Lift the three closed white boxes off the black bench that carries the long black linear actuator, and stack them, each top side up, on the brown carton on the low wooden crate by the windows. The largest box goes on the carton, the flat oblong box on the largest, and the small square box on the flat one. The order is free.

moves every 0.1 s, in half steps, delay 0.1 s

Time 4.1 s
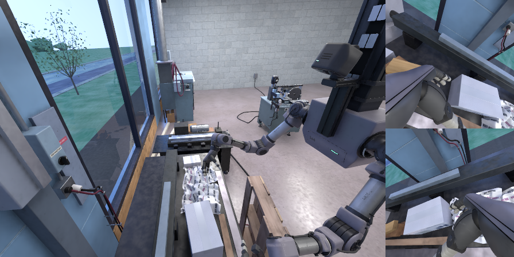C529 R518687435521549415417555512096t515488623i526605624m505606625r484606622l460602603e609672476 L528691328487549586572445543096t515512623i526395624m505394625r484394622l460398603e629666329

R468516446472518484500 L480504547531482496500
R469518444472520484500 L479506552532482497500
R469516444473520482500 L480506550532482497500
R473516450476518485500 L481504546529484494500
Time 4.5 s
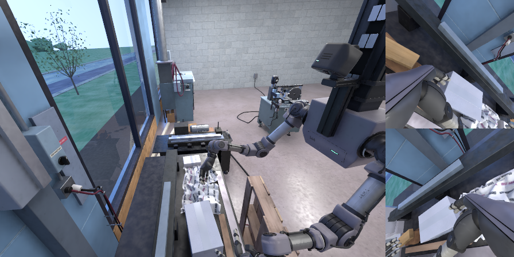C529 R511690423514528405427567510096t515488623i526605624m505606625r484606622l460602603e606671468 L524691338476529593564433537096t515512623i526395624m505394625r484394622l460398603e629668334

R475514454478516486500 L483504540526486495500
R481510466483512490500 L487504530520490497500
R488508476489508494500 L492504521514492498500
R496504489495504496500
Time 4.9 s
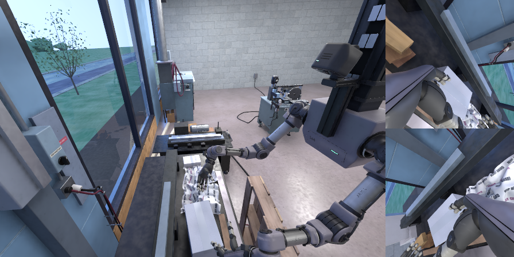C529 R507692415507515401433574507096t515488623i526605624m505606625r484606622l460602603e604669464 L520692345469515594560426531096t515512623i526395624m505394625r484394622l460398603e629669337

L499500504
hold
hold
hold
Lt517491502i501493497m500497500
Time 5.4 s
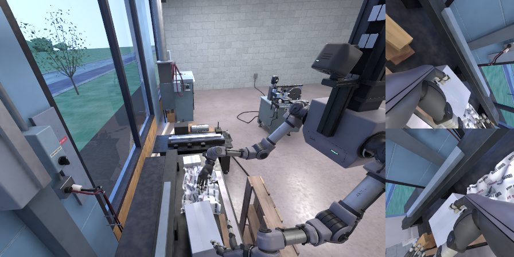C529 R507692415506514401434574507096t515488623i526605624m505606625r484606622l460602603e604669463 L520692346469514594559426531096t515512623i526395624m505394625r484394622l460398603e629669338

Lt548461497i502480490m500484497r499492498l500498499
Lt558431479i503471482m500471491r498479491l499493496
Lt536413459i504470476m500463482r497474486l497486489
Lt497423456m500471481r497474481l497485487
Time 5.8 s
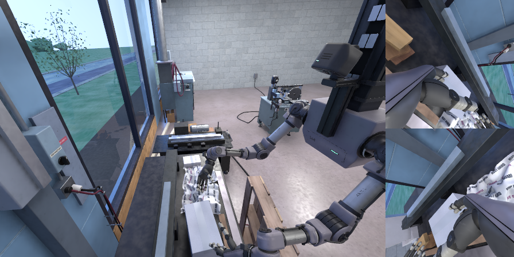C529 R507692415506515401433574507096t515488623i526605624m505606625r484606622l460602603e604669463 L520692346469514594559426531076t574461612i529371611m505370620r482378616l459394601e629669338

Lt481453472l497486487
Lm500494493r499490491l498492491
Lt492494497i500499499r500496495
Lt493496498r500498498
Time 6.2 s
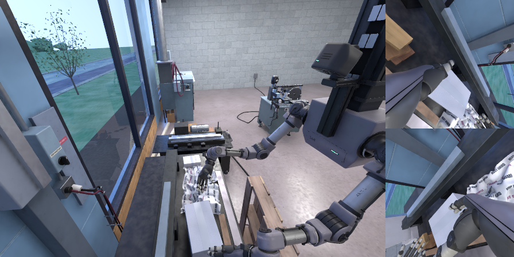C529 R507692415506515401433574507096t515488623i526605624m505606625r484606622l460602603e604669463 L520692346469515594559426531032t562399576i530357598m505347603r480356599l456380589e629669338

Rt517509502i501507497m500503500r500501500
Rt548539497i502520490m500516497r499508497l500502499
Rt558569479i503529482m500529491r498521491l499507496
Rt536587459i504530476m500537482r497525486l497514489
